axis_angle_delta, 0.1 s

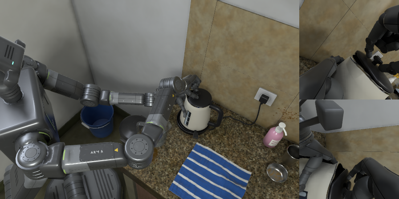R 704 -77 229, 58 -33 -74, 49 87 0, 12, tips 15 27 124, 16 65 126, 6 44 74, -10 40 66, -21 39 60. L 711 -86 134, 52 -84 -17, -85 -53 0, 96, tips 15 37 106, 21 -124 113, 4 -124 114, -13 -125 110, -28 -117 92. Camera 227 -681 1139, 23 57 -79, 92 -39 -1

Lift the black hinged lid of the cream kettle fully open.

right position: 0.0 0.0 0.0; gripper: 0.7; thumb: 0.0 0.1 0.0; index: 0.1 -0.7 0.0; middle: 0.0 0.0 0.0; ring: 0.0 0.0 0.0; little: 0.0 0.0 0.1
left position: 0.0 0.0 0.0; rotation: 0.24 -0.74 0.63 0.1; thumb: 0.0 -0.1 0.1; index: 0.0 0.6 0.4; middle: 0.0 0.5 0.4; ring: 0.0 0.6 0.4; little: 0.0 0.4 0.4
